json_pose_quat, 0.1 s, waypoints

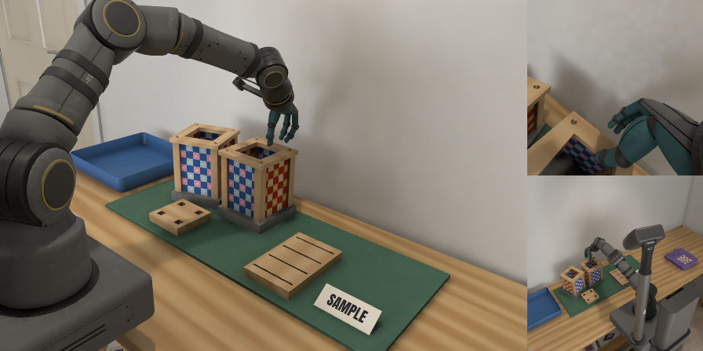R 650 45 188, -1 21 -98, 100 -3 -2, 36, tips 12 10 105, 18 58 106, 3 59 105. Base. Camera -167 -582 559, 71 58 -41, 64 -77 3
{"arm": {"position": [0.650, 0.045, 0.188], "rotation": [0.077, -0.713, -0.693, -0.069], "gripper": 0.036, "thumb": [0.012, 0.010, 0.105], "index": [0.018, 0.058, 0.106], "middle": [0.003, 0.059, 0.105]}, "base": [0.000, 0.000, 0.000]}

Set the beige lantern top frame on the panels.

{"arm": {"position": [0.651, 0.037, 0.192], "rotation": [0.145, -0.705, -0.680, -0.140], "gripper": 0.046, "thumb": [0.013, 0.010, 0.105], "index": [0.018, 0.067, 0.106], "middle": [0.003, 0.067, 0.105]}, "base": [0.001, 0.001, 0.000]}
